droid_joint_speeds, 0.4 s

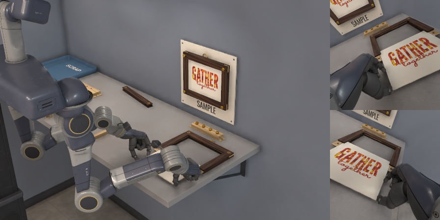R joints 13 8 23 102 33 -84 -28, 448 -293 937, 4 31 -95, 100 2 5, 24, tips 15 19 124, 15 74 125, 6 43 74, -10 40 66, -21 39 60. L joints -28 13 -14 97 -12 -70 48, 447 -73 939, 2 -29 -96, -100 0 -3, 24, tips 13 -20 124, 14 -76 125, 6 -43 73, -10 -40 65, -21 -39 59. Torso joints 689. Base. Camera -545 -1316 1964, 59 66 -46, 73 -68 -3

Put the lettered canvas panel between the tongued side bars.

[-0.05, -0.12, 0.00, 0.06, 0.02, 0.29, 0.13, 0.73, -0.001, -0.010, 0.000, -0.001, 0.008, 0.000, 0.000, 0.000, 0.000, 0.000, 0.000, 0.000, 0.000, 0.000, 0.000, -0.03, -0.03, -0.01, -0.02, -0.24, 0.11, 0.23, 0.73, 0.001, 0.005, 0.002, 0.000, 0.000, 0.000, 0.000, 0.000, 0.003, 0.000, 0.000, 0.000, 0.000, 0.000, 0.001, 0.000, 0.000, 0.000, 0.000]
